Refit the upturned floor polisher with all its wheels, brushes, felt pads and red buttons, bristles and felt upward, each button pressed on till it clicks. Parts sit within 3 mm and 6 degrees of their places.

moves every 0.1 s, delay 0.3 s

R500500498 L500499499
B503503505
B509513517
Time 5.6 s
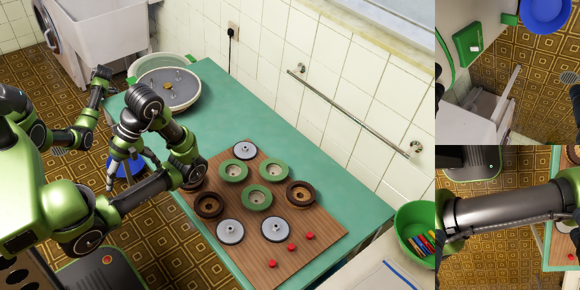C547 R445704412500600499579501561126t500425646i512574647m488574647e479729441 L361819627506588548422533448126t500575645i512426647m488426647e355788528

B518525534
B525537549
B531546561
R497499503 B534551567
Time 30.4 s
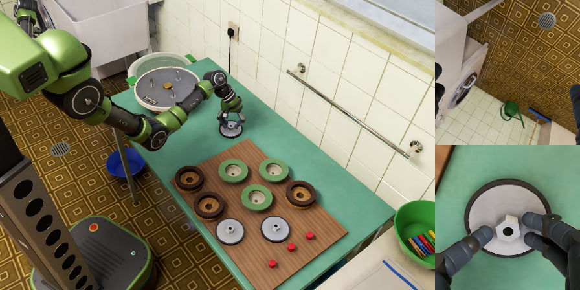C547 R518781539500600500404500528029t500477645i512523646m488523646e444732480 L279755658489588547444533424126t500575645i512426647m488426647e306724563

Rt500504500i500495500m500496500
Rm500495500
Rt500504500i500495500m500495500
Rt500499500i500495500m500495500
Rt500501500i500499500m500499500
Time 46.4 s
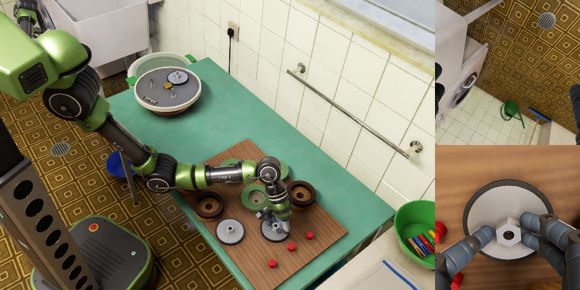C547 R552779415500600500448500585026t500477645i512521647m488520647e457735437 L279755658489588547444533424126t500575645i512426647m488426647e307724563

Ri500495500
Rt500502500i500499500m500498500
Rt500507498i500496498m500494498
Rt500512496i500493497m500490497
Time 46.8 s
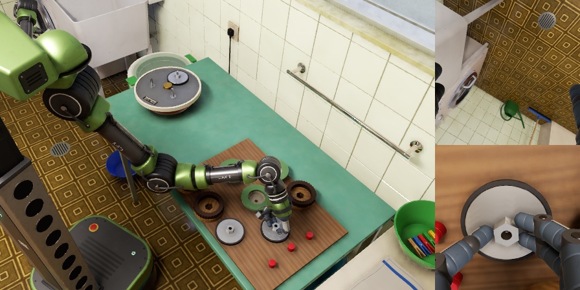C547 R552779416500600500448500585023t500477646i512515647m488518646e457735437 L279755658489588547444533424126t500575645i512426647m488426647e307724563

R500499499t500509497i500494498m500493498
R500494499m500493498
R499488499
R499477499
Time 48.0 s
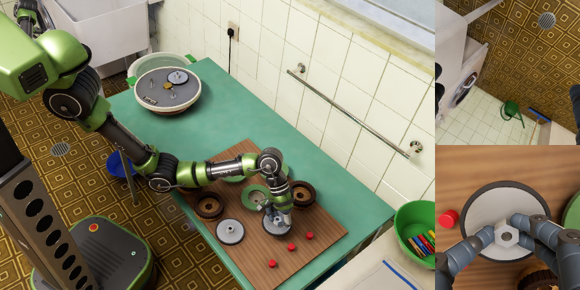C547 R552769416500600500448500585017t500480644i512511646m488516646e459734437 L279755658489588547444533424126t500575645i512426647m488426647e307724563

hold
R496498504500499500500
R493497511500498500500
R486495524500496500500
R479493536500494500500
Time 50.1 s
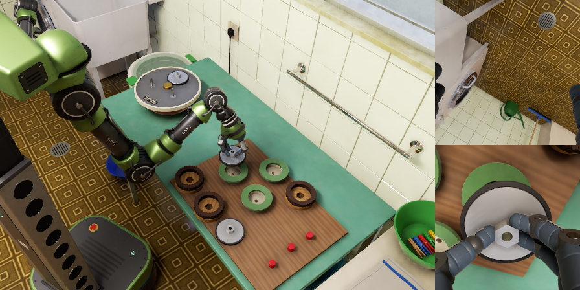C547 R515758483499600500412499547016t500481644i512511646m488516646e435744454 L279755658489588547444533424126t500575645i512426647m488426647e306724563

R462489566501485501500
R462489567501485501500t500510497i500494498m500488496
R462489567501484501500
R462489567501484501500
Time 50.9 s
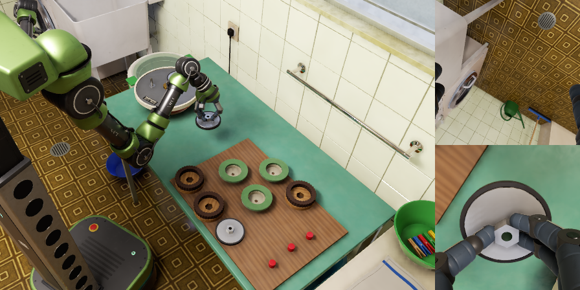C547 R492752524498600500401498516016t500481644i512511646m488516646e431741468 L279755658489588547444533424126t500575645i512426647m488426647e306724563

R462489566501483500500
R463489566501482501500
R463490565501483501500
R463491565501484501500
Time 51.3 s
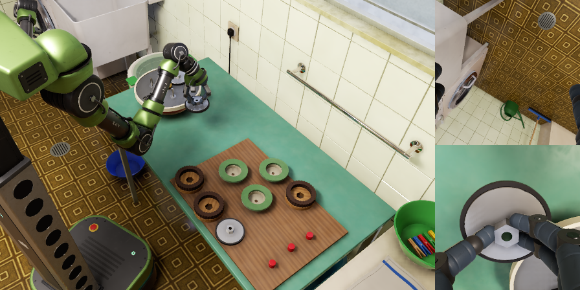C547 R481748545498600500400498499016t500481644i512511646m488516646e430738478 L279755658489588547444533424126t500575645i512426647m488426647e306724563

R463492565501486501500
R463493566501487501500
R462494566501486500500
R462495566501486500500
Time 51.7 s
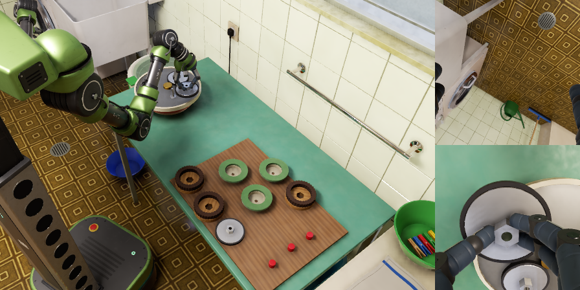C547 R470746566497600499402497481016t500481644i512511646m488516646e428732490 L279755658489588547444533424126t500575645i512426647m488426647e307724563

R464496562501486500500
R468497556501487501500
R475497543501490501500
R483498530501492500500
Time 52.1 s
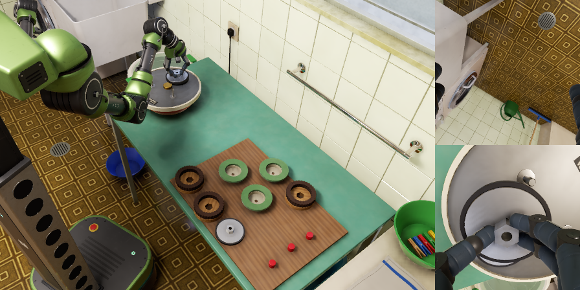C547 R459745586497600499406497467016t500481644i512511646m488516646e425724502 L279755658489588547444533424126t500575645i512426647m488426647e306724563

R490498517m500488495
hold
hold
hold
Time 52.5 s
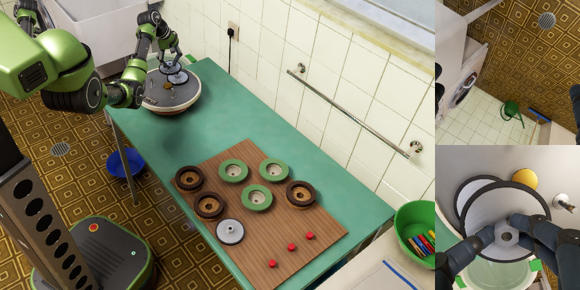C547 R451744599497600498409496458016t500481644i512511646m488516646e422715511 L279755658489588547444533424126t500575645i512426647m488426647e307724563

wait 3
R501498497
R502498497
hold
hold
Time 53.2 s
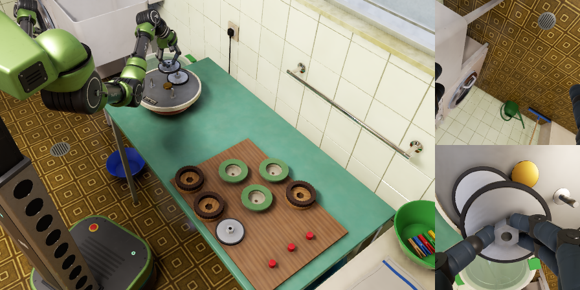C547 R450744602497600499410497456016t500480645i512511646m488516646e421714513 L279755658489588547444533424126t500575645i512426647m488426647e307724563

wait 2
R496498496
R491498493
R482499487
R472498482
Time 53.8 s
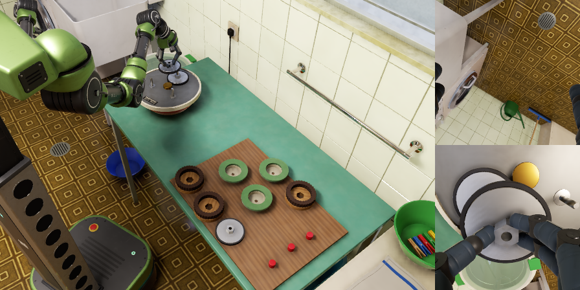C547 R450744601497600499410497456016t500480645i512511646m488516646e422714512 L279755658489588547444533424126t500575645i512426647m488426647e307724563

R462499476
R455499472
R457502473
R463505476
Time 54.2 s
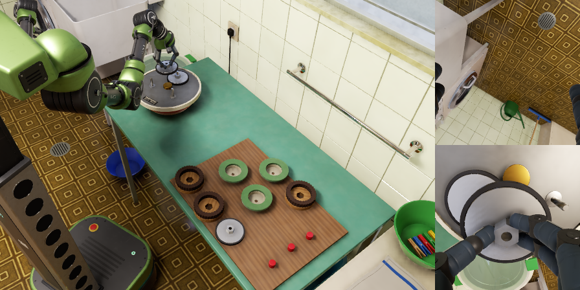C547 R446744599497600499410497456016t500480645i512511646m488516646e420717510 L279755658489588547444533424126t500575645i512426647m488426647e307724563

R475509484500500501500
R487512490
R495512495t500510497i500495498m500487494
R499510498
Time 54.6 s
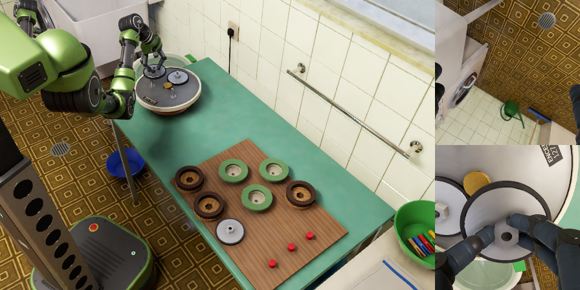C547 R433745591498600500410498456016t500480645i512511646m488516646e413723504 L278755658489588547444533424126t500575645i512426647m488426647e307724563

R500509498
R500509498
R500509498
R500509499
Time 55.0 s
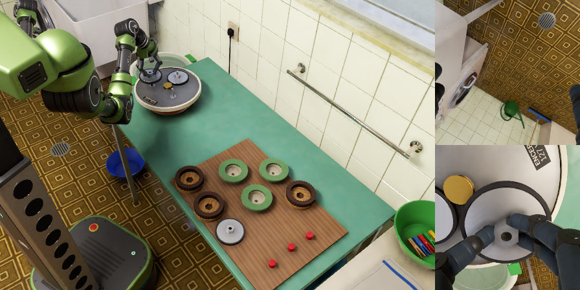C547 R430749589497600499410497456016t500480645i512511646m488515646e412726502 L279755658489588547444533424126t500575645i512426647m488426647e307724563

R500506499
hold
hold
hold
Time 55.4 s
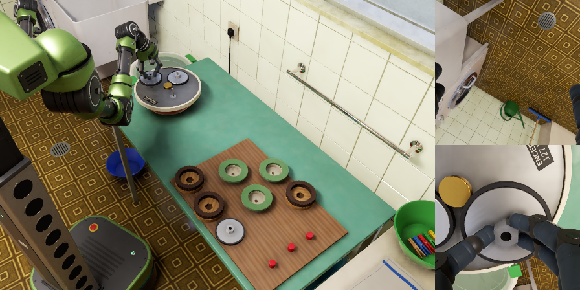C547 R430752589497600499410497456016t500480645i512511646m488515646e412726501 L279755658489588547444533424126t500575645i512426647m488426647e307724563

hold
R500501498
R500504498
R500509498
R500512499
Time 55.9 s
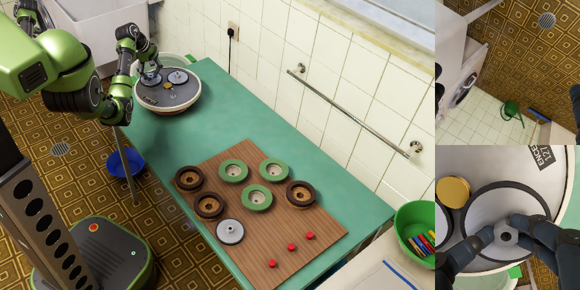C547 R430753589497600499410497456016t500480645i512511646m488515646e412727501 L279755658489588547444533424126t500575645i512426647m488426647e307724563

R500515499
R500515499
R500513498
R501511498t500508498i500497499m500491497
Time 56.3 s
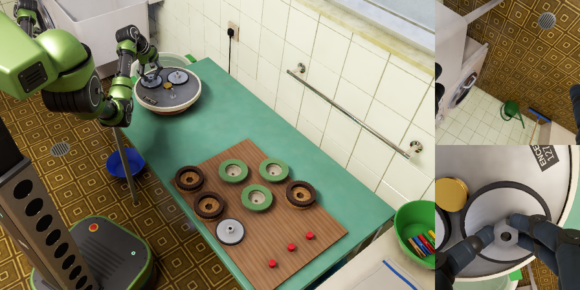C547 R430755589497600499410497456016t500480645i512511646m488515646e412727500 L279755658489588547444533424126t500575645i512426647m488426647e307724563

Rt500503499i500499500m500497499
Rt500499500i500501500m500501500
Rt500498500i500502500m500502500
Rt500496500i500503500m500503500
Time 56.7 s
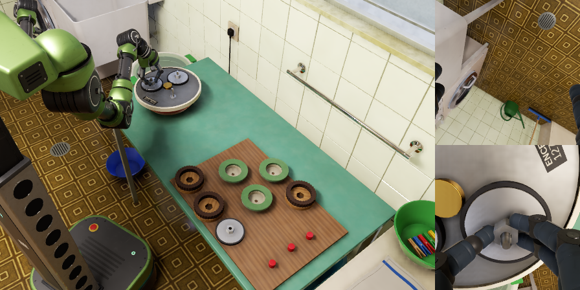C547 R430760589497600499410497456016t500480645i512511646m488515646e412728499 L279755658489588547444533424126t500575645i512426647m488426647e307724563

Rt500495500i500504500m500504500
Rt500489500i500515500m500509500
Rt500488501m500509500
Rt500488501
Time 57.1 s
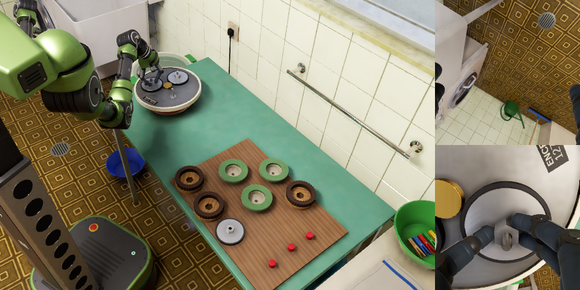C547 R430760589497600500410497456021t500478645i512513646m488518646e412728499 L278755658489588547444533424126t500575645i512426647m488426647e307724563

Rt500491501
R500500498t500494501i500502501
R500495498t500499500m500500501
R500487498t500508499i500496499m500496499
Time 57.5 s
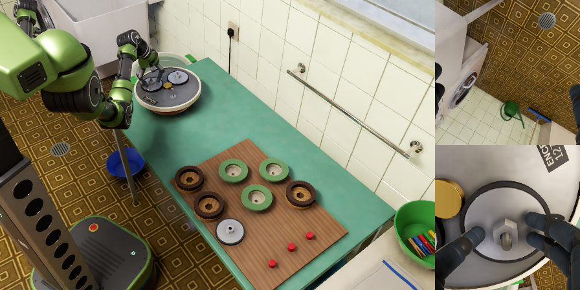C547 R430760589497600500410497456043t500467645i512526646m488527646e412728499 L278755658489588547444533424126t500575645i512426647m488426647e307724563

R501472497t500514497i500492498m500492498
R503460493t500515497i500490498m500490498
R511463476500503500500t500511498i500494499m500494499
R520474458500506500500t500495503i500507502m500507502
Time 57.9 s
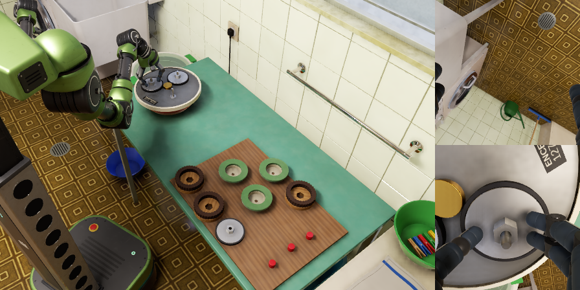C547 R430759589497600499410497456041t500468645i512526646m488526646e412728499 L279755658489588547444533424126t500575645i512426647m488426647e307724563

R528489441499510500500t500492503i500509502
R532500432499512500500
R533505429499513499500
R533508428499513499500
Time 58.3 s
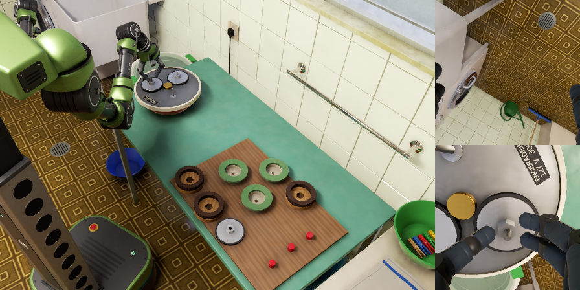C547 R433749582497600500409497459029t500476644i512522646m488522646e413729498 L278755658489588547444533424126t500575645i512426647m488426647e307724563

R533508428499513499500
R534508427499513500500
R534508428499512500500
R534509428499512500500
